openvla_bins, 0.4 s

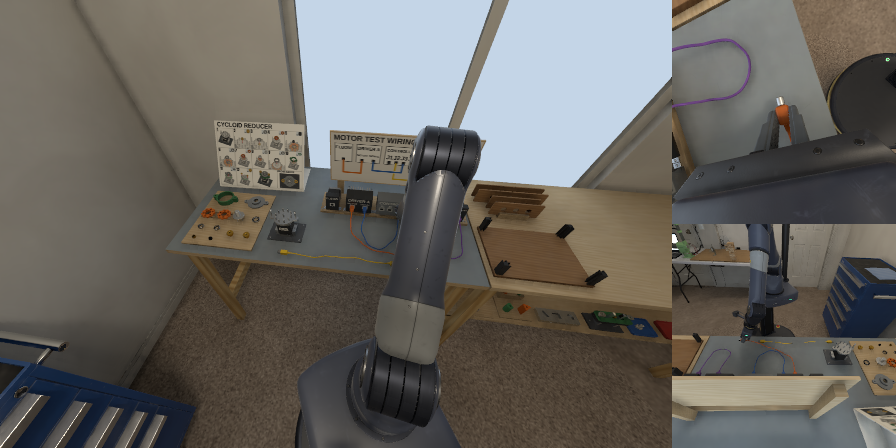R 314 110 861, 43 66 62, -19 74 -65, 17. Base. Camera 762, 0 -67 -74

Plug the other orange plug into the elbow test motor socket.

83 98 133 128 89 84 0 128 128 128
